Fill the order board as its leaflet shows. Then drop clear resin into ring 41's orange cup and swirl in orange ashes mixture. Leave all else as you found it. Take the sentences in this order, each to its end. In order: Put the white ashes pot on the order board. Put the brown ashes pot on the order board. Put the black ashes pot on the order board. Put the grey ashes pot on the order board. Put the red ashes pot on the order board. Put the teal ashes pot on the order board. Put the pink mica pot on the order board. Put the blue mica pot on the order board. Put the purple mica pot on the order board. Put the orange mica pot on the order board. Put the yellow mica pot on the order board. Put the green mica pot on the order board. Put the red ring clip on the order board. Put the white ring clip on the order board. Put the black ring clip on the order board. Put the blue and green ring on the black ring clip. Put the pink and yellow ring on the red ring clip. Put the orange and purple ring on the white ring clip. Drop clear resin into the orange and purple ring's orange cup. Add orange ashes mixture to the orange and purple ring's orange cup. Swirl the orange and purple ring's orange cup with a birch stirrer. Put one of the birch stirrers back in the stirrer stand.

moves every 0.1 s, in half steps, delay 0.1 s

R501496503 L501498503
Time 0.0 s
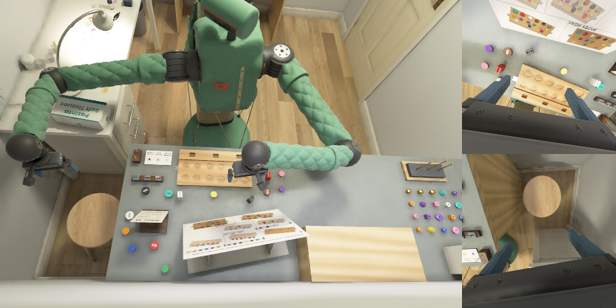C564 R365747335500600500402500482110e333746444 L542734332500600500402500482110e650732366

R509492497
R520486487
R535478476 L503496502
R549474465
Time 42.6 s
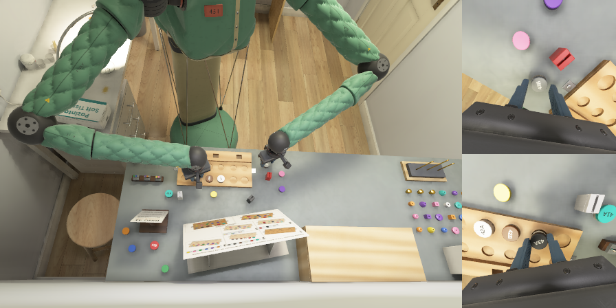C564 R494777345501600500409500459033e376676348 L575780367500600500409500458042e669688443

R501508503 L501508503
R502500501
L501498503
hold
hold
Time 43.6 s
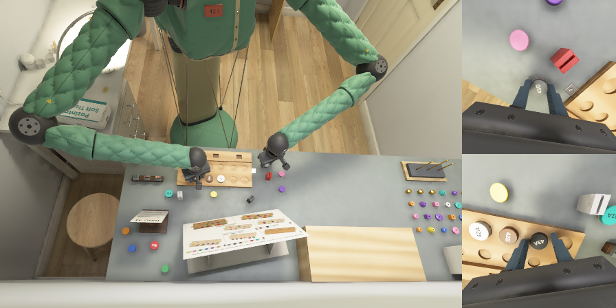C564 R494780345501600499409501458042e377676348 L575782367500600500409500458033e669689443

hold
L501498503500500500493
R500486500 L499486502
R498468496502502501500 L497468501e501484488
R494456479503508502500 L482452498e496480478
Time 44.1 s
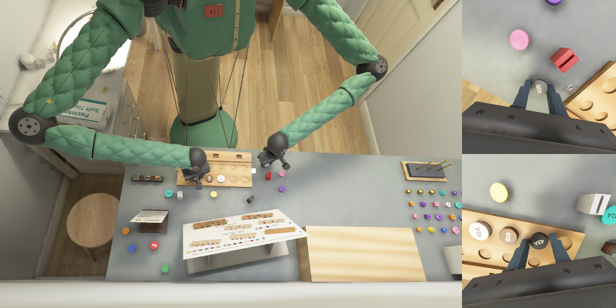C564 R494778345501600499409501459042e376674348 L575780367500600500409500458033e669687443

R487452451503514502500 L458442494e482486462
R481452427505520503500 L430448490e464498445
R478454418508522503500 L413464483e449508432
R480456410508524503500 L401476480e436516426
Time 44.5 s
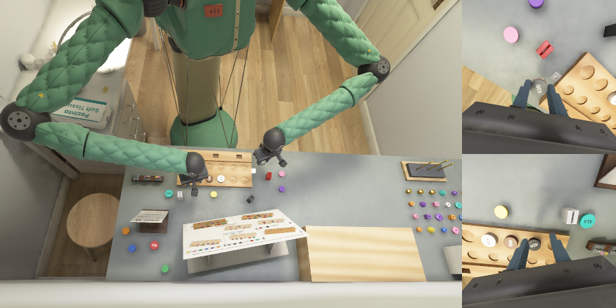C564 R490768332499600503405500470042e373668348 L563769365500600500409500458033e663686432

R483458410508526503500 L398484480e430520428
R490456407509530501500 L397488482e424522430
R494458407509530501500 L397490482e420524433
R493456406509530501500 L395490481e416522435
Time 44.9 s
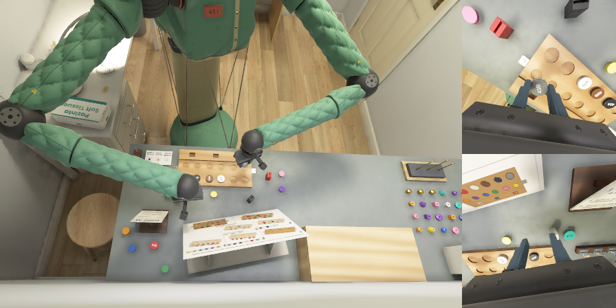C564 R487759311500599511400501491042e375664346 L541767359500600500409500458033e648690417

R490458410510530499500 L395492481e414520438
R479456412510532499500 L395490481e408516439
R460458419510532499500 L395492481e406516443
R441464430508530498500 L395492481e406516447
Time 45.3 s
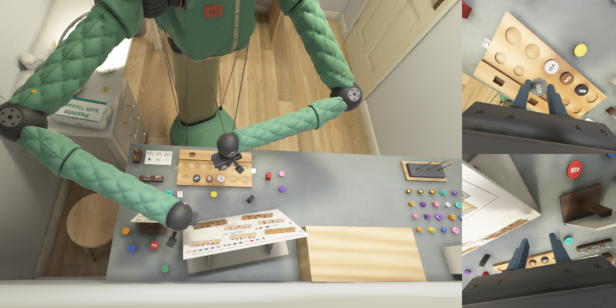C564 R484751291503598519401500514042e377661344 L518765354500600500409500458033e629693404

R422474444508530498500 L395492481e402514452
R417494455508530498500 L397496482e402512456
R417520462509530497500 L397504482
R434554476508526496500 L412518485
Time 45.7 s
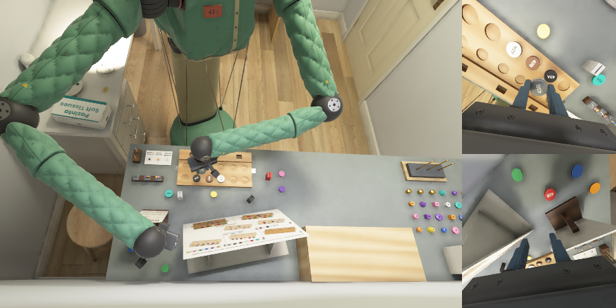C564 R467748278510596524407500537042e371660348 L494765349500600500409500458033e608696394

R452578485507524497500 L432532486
R473584494507522497500e521538494 L458538491
R488580497504520498500e524536492 L482538498
R497560501501514498500 L497526501
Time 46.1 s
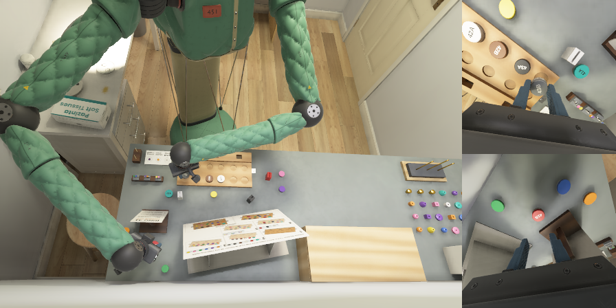C564 R457765274517594528415500553042e371666349 L481773345500600500409501458033e597701392

R499546504501508498500 L499516504
R501528503500506500500 L499506504
R501514503500502500500
R499506502
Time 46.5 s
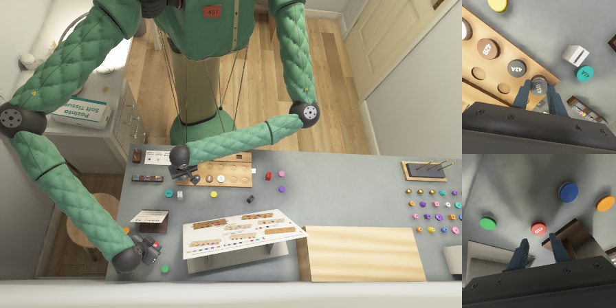C564 R457775274520594528419500558042e373670349 L481776345500600500409500458033e597702393

hold
hold
hold
hold
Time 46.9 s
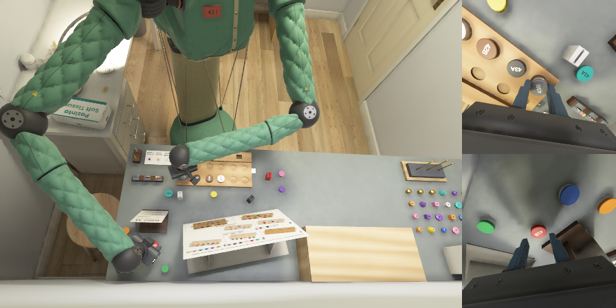C564 R457776274520594528419500558042e373670349 L481776345500600500409500458033e597702393

hold
R502494504 L502498501
hold
hold
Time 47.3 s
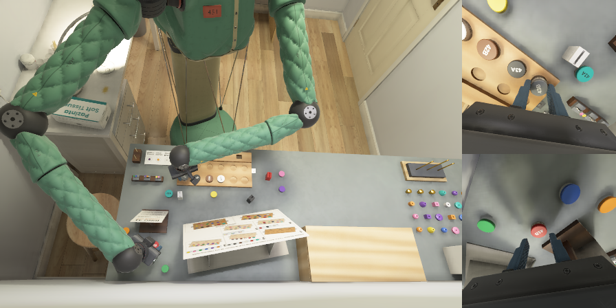C564 R457776274520594528418500558042e373670349 L481776345500600500409500458033e597702393

L502496504
hold
hold
R499502504 L501500503
R498510506 L501504503
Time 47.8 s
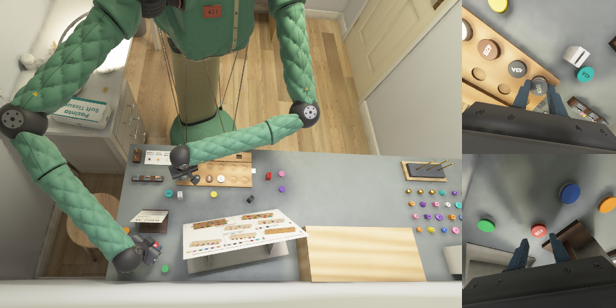C564 R457776274520594528418500558042e373670349 L481777345500600500409500458033e597702393

R501520506 L501510503e489502498
R502524504 L501514503
R502514504 L501510503
R501502503
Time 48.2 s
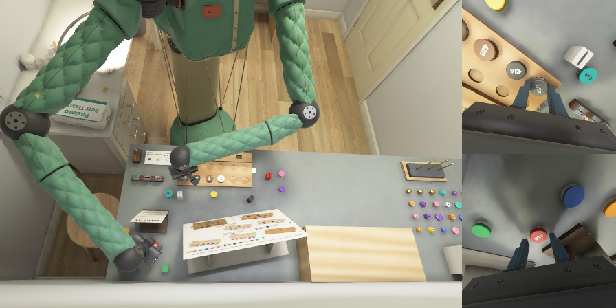C564 R457781275520594528418500558042e374673349 L481779345500600500409500458033e596703393

hold
hold
R501494503500500500485 L501498503500500500514
L501498503500500500509
hold
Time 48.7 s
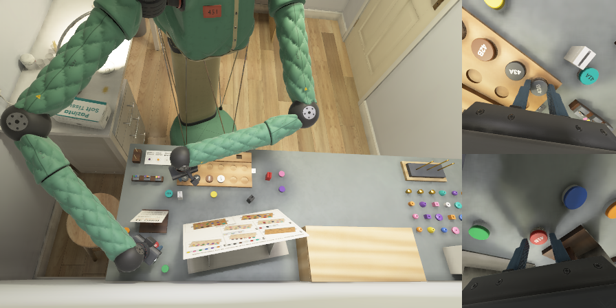C564 R457781275520594528418500558033e374673349 L481780346500600500409500458046e596703393

hold
R501494503 L503492502
R501476503500500500493 L506476502
R502454504 L512462501
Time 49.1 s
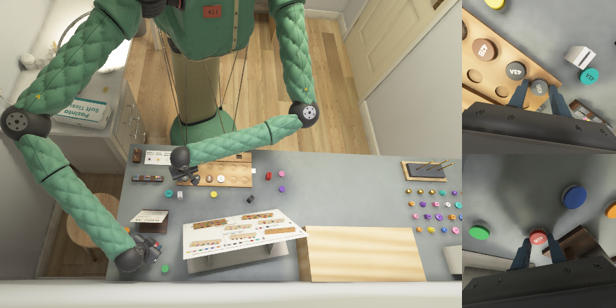C564 R457779275520594528418500558033e373672349 L481778345500600500409500458042e597702393

R507432504e499478494 L539458499
R512416508e497472493 L569462498
R524400511500498500500e501474491 L593468494
R539402517500494500500e507480490 L599478496
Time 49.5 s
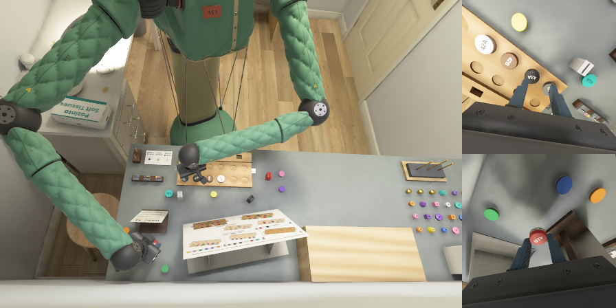C564 R461760276520594528418500557033e370665350 L497770344500600500409500458042e610697395

R554412524500490500500e515482484 L603484494
R567424530500488500500 L605486493
R579444536502488501500 L603488494e569480529
R588464541502488501500 L603490494e567476530
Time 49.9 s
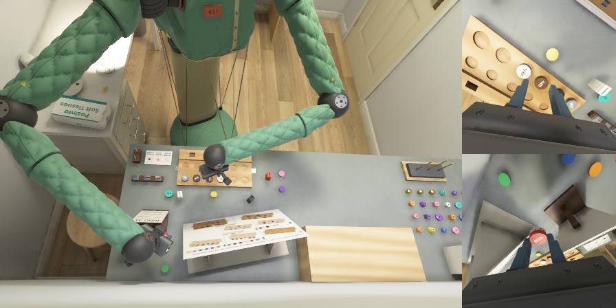C564 R476746283517594529413500550033e372660347 L520767343500600500409500458042e627693402

R592476549500486500500 L605488493e566476531
R586488559500484500500 L605488493e563480535
R574498573500484500500 L603488494e558482536
R563506585501484498500 L604488492e557480538
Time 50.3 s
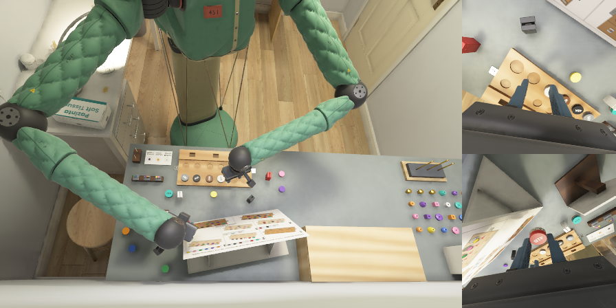C564 R492744295513594531409500540033e379662343 L540766341500600500409500458042e643687411

R557516588501486498500 L603488494e552480537
R557524588500486500500 L603490494e550484540
R560526583500484500500 L603490494e547482541
R565528579500484500500 L605490493e544480539
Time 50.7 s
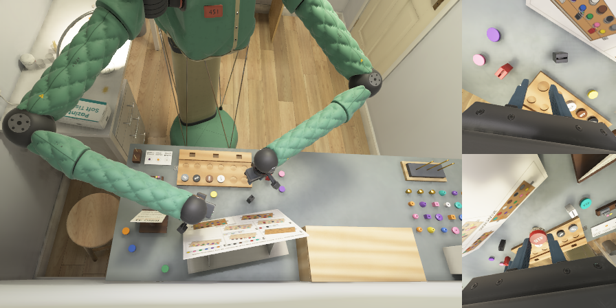C564 R505749313510594532404500530033e385666340 L563764340500600500409500458042e656682422

R566530577500486500500 L605490493e542480538
R567530576500486500500 L603490494e538484537
R567532573500486500500 L601488493e533484534
R567536573500486500500 L600486494e530486534
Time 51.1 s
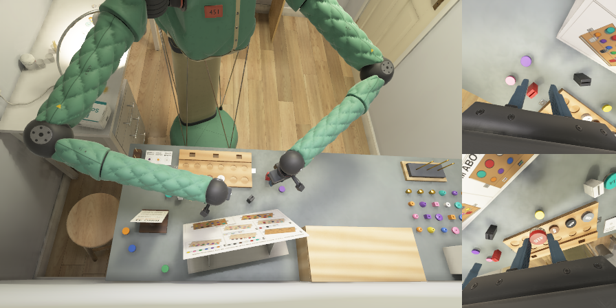C564 R519757330506594533402500519033e396672336 L586762338500600500409500458042e666677432

R566540570500488500500 L590488495e524488528
R565542565501490498500 L576492498e517490521
R556548556501492498500 L557494497e510496514
R540544541498494499500 L537494498e504498505
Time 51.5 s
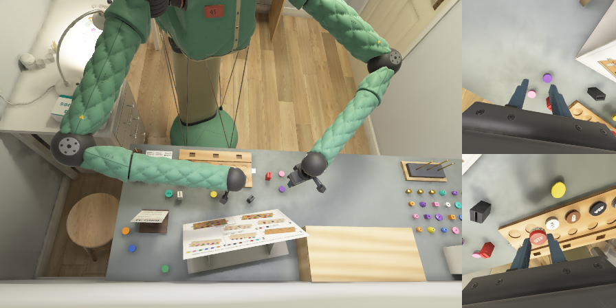C564 R534768345503594534401500510033e409680334 L604760337500600500409500459042e672674439

R524540525 L524496499
R509532511500500500500 L513496502
R501520506
R501510503 L499496502
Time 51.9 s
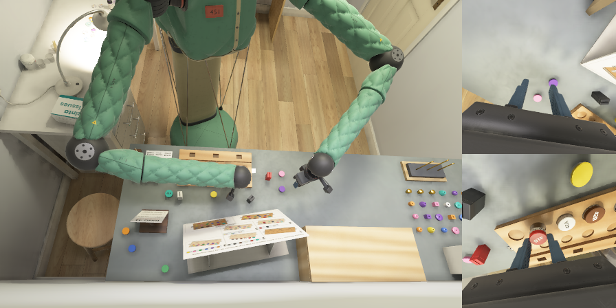C564 R536775347503594534400500509033e414685334 L607760337500600500409500458042e673673441

R499504502
hold
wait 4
R497498501 L497498501
hold
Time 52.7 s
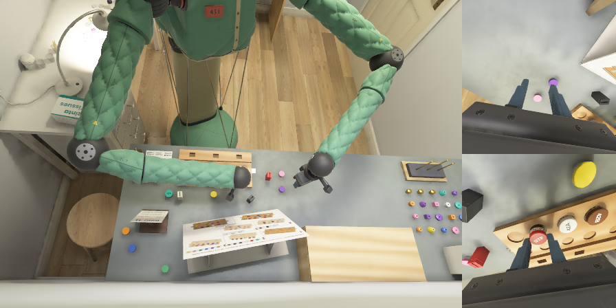C564 R536775347503594534400500509033e414686334 L606760337500600500409500458042e673673440

hold
hold
R499502504
R499504504
R498510503
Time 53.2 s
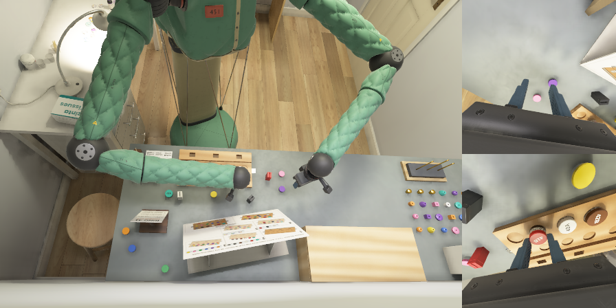C564 R536776347503594534400500509033e414686334 L606760337500600500409500458042e673674440

R499514502
R501510503
hold
hold
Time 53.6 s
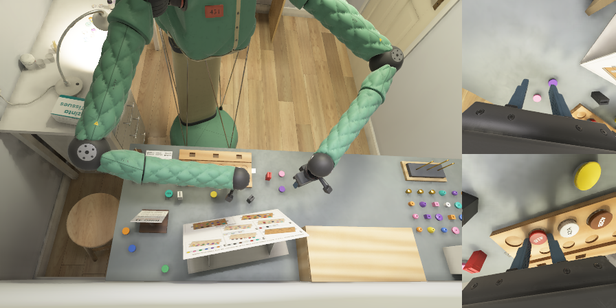C564 R536778347503594534400500509033e414687335 L606760337500600500409500458042e673673440

R499498502
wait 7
R499496502500500500514
R499496502500500500509
hold
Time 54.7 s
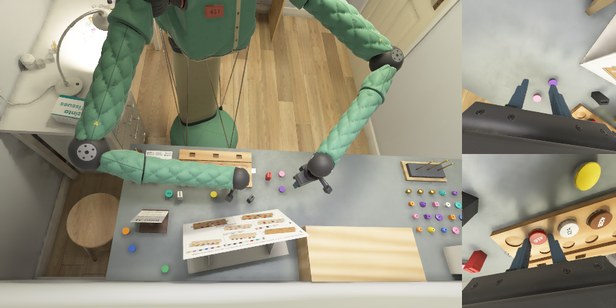C564 R536778347503594534400500509043e414687335 L606760337500600500409500458042e673674440

R501498503
R501494503
R499478502497498501500
R488462499497496501500
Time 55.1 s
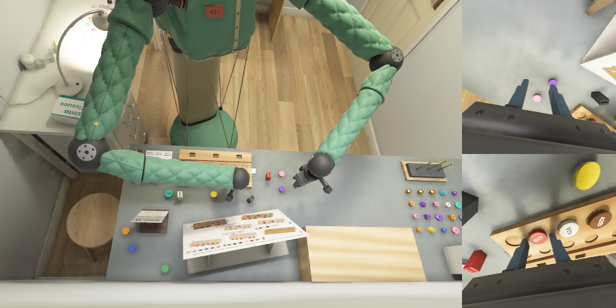C564 R536776347503594534400500509042e413686334 L606760337500600500409500458042e673674440

R462460492494492501500
R433466485490486501500 L498496503
R412476480488480499500e441464509
R400486477488476499500
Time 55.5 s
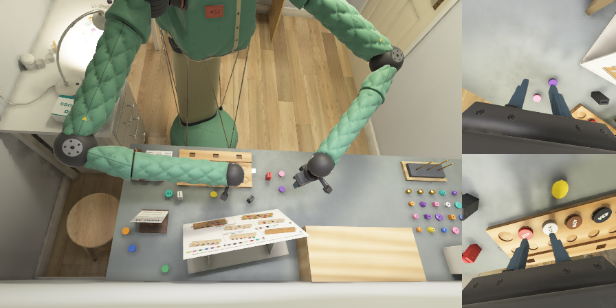C564 R523770344500596528400500499042e402679336 L606760337500600500409500458042e673674440

R398494476487474501500
R398496476486474500500
R401496475487474498500e431468528
R401496475485474497500e431466531
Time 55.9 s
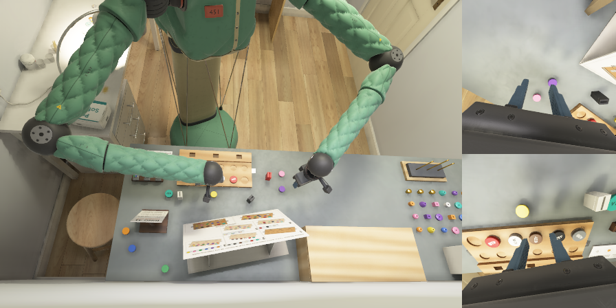C564 R501769337497598518402500479042e384672342 L606760337500600500409500458042e673673440

R401496475485474497500e431468536
R400498477486474496500
R406498476488476497500
R407504477488478497500
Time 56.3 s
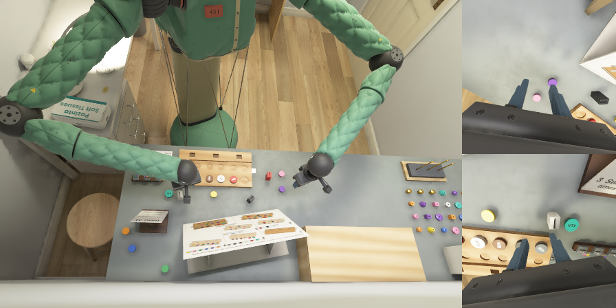C564 R479769331497600507408500461042e366664352 L606760337500600500409500458042e673674440

R420512480491480496500
R438518485492486497500
R464524493494492498500
R485526497497494498500e505504496
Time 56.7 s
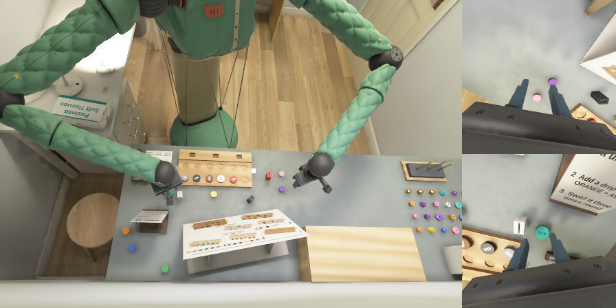C564 R465774327500600500413500450042e357662360 L606760337500600500409500458042e673674440

R497520501
R502510501
hold
hold
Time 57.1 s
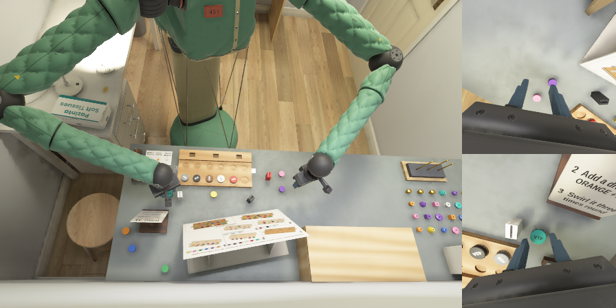C564 R464777327500600500414500449042e357662360 L606760337500600500409500458042e673674440

hold
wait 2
R503496502
hold
R502496504
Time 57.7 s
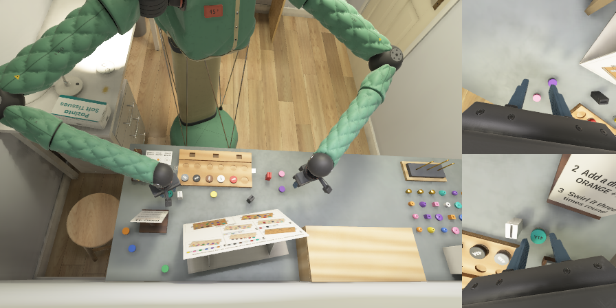C564 R465777327500600500414500449042e358662359 L606760337500600500409500458042e673674440

hold
R501498503
R501500503
R501508503
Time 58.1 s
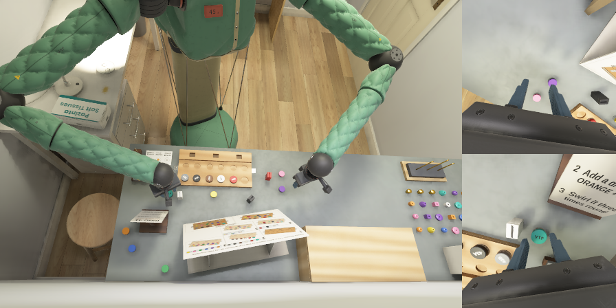C564 R465777327500600500414500449042e358662359 L606760337500600500409500458042e673674440

R502516501
R502520501
R501516503
hold
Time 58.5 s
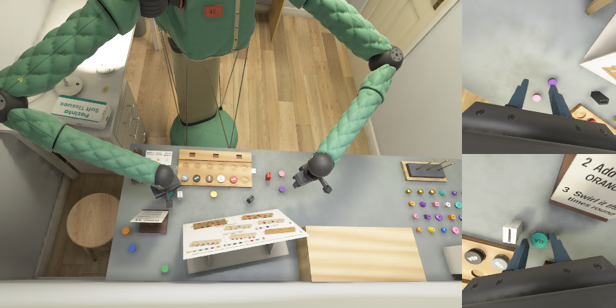C564 R465781327500600500414500449042e359664359 L606760337500600500409500458042e673674440

hold
R501496503
hold
R501498503499500502485 L501498503500500500494
hold
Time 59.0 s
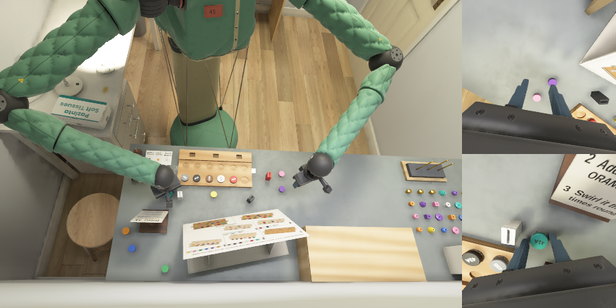C564 R465782327500600500414500449042e359664359 L606760337500600500409500458036e673674440

hold
hold
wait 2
R501492503500500500493 L502498504500502500500
R502474501 L498502511500508500500
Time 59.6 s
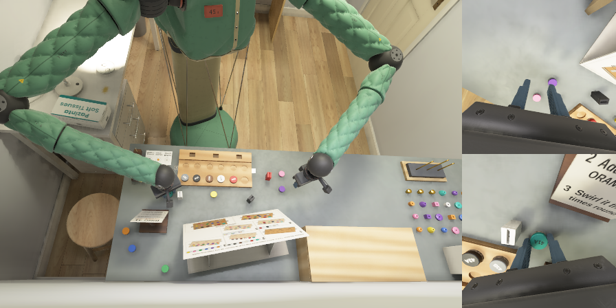C564 R465781327500600500414500449033e359664359 L606760337500600500409500459036e673674440

R503454502 L490506519500514500500
R513434506 L485510526500522500500
R529420507 L485512531500528500500
R554426512e530490469 L483512532499532502500
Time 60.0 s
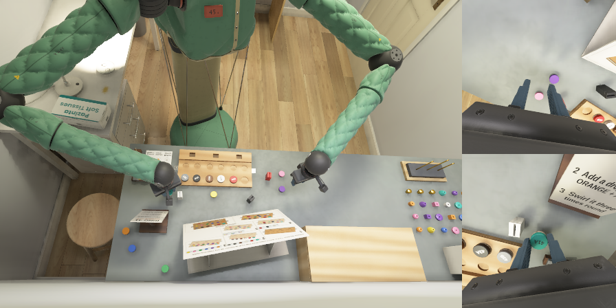C564 R467771328500600499414500449033e357660359 L603762341500600500404500471036e674674442

R577444518 L483514529500534500500
R595466520 L483516529500534500500
R601486521 L483516529500534500500e496502495
R600496523 L486512529500534500500e498500496
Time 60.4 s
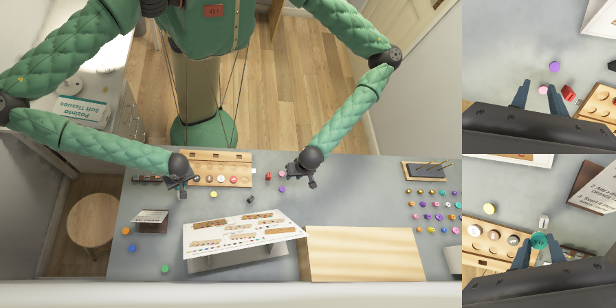C564 R484761331500600500414500449033e369663350 L599766347500600500400500496036e674675443

R603498525 L482512531500536500500e498502496
R602500524 L483516532500536500500
R602500524e598530450 L485516531500534500500
R600502523e600526454 L486520524500528500500
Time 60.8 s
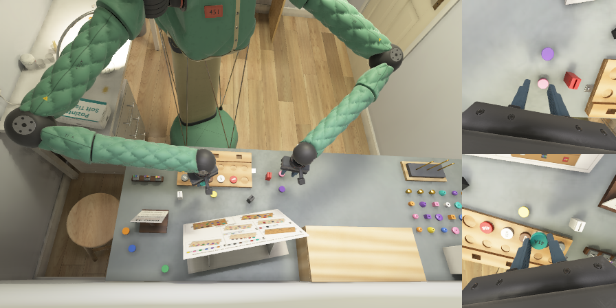C564 R506761336500600500414500449033e388670339 L595770353500600500403500523036e674675444

R603502522e604530459 L491524518500524500500
R603502522e603530465 L495522511500518500500
R603504522e605530469 L498518506500510500500
R600512523e605534476 L501514503
